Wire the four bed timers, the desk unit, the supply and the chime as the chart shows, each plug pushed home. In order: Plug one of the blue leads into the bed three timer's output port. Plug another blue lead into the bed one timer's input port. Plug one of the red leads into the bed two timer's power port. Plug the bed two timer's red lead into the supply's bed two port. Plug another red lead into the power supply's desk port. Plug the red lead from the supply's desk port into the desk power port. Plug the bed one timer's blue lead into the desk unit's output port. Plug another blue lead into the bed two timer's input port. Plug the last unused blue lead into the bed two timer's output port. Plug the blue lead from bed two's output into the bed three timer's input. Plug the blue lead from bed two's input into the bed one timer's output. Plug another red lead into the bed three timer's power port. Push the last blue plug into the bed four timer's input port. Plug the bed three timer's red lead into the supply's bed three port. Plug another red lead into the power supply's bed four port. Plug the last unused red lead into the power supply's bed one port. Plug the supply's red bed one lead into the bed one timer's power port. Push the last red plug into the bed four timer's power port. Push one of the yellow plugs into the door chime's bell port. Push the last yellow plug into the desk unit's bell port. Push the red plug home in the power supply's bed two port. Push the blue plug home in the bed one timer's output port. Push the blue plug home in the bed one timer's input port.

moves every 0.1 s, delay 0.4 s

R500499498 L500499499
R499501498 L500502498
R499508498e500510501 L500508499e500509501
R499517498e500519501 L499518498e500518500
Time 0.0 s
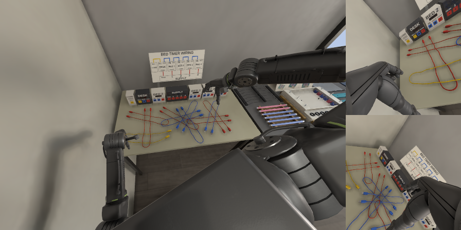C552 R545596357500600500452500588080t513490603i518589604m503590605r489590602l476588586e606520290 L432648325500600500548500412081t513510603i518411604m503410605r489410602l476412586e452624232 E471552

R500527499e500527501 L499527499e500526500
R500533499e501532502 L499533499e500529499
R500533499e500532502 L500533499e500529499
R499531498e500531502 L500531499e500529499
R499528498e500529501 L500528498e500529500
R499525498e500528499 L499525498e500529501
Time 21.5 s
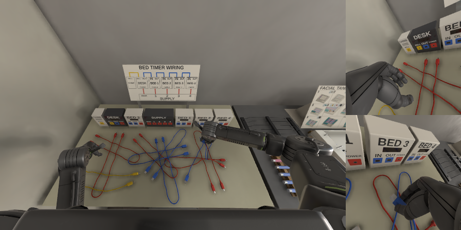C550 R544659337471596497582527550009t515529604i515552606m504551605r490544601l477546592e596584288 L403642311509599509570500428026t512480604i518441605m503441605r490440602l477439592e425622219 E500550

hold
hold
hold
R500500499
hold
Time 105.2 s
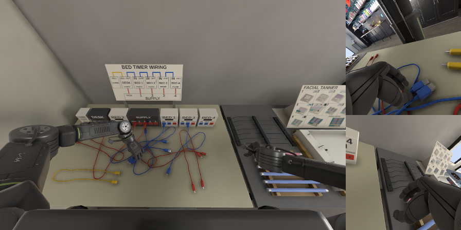C550 R592642309491599510571500570027t513519604i517559605m503559605r489559602l477562591e626556244 L443668312491599490428500569012t513474604i518449605m504450605r489450602l477448592e396578291 E500550

L500500499t501490497i499505498m500503499r500505500l500505500
Lt500501500i499500500m500501500r500501500l500501500
Lt500496499i500502500m500501500r500503500l500503499
Lt499506503i501496502m500498501r500496500l500496500
Lt499504502
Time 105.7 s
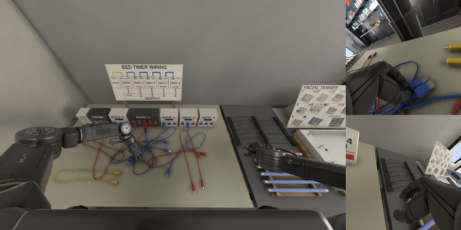C550 R592642309491599510571500570027t513519604i517559605m503559605r489559602l477562591e626556245 L443670312490599490428500569006t513470604i518452605m503451605r489452602l477450592e397580291 E500550

L500500498500498500500e500497502
L500500495500493500500i500499500l500498500
L501499492500488500500
L500499487500483500500
L499499483500479500500
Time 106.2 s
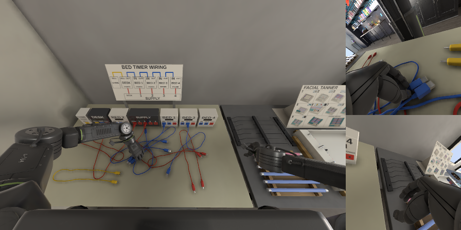C550 R592642309491599510571500570027t513519604i517559605m503559605r489559602l477562591e626556244 L443670312490599490428500569007t512470605i518451606m503451605r489451602l477449592e397580291 E500550

L499500479500477500500
L498500476500475500500t501500500
L497500472500475500500
L495500468500475500500
L494499466500475499500e475488469
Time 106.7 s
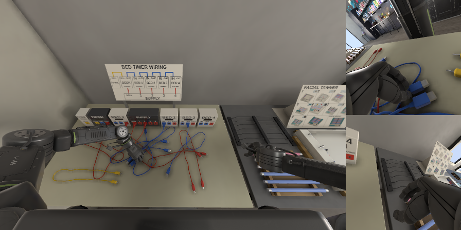C550 R592641308490599510571500570027t513519604i517559605m503559605r489559602l477562591e626556244 L443670308492599488416500554008t512471605i518450605m503451605r489450603l477448592e393579288 E500550

L493499466500475499500
L493499469500475499500t501500499
L493499474500477499500
L494500480500480500500
L496500487500485500500t501500500
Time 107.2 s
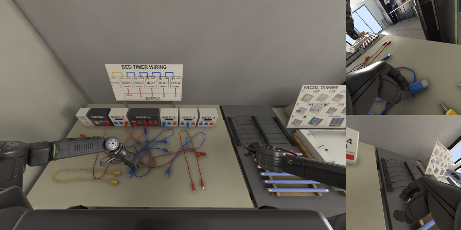C550 R592642309490599510571500570027t513519604i517559605m503559605r489559602l477562591e626556244 L442670297496599487403499523008t512471605i518450605m503451605r489450603l477448592e383576277 E500550

hold
hold
Lt501500501
hold
hold
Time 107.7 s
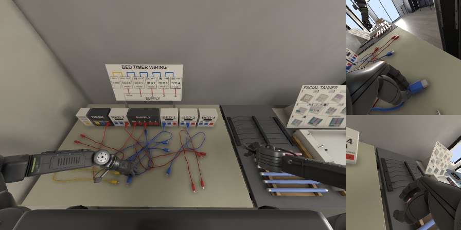C550 R593642309491599510571500570027t513519604i517559605m503559605r489559602l477562591e626556245 L440671289500599486400500495008t513471604i518450605m503451605r489450603l477448592e377573268 E500550

hold
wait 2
Lt501501500
Lt501506500i500495500m500495500r500495500l500495500
Lt501512500i500490500m500490500r501492500l500491500
Lt501513499i500491500r500492500l501493500
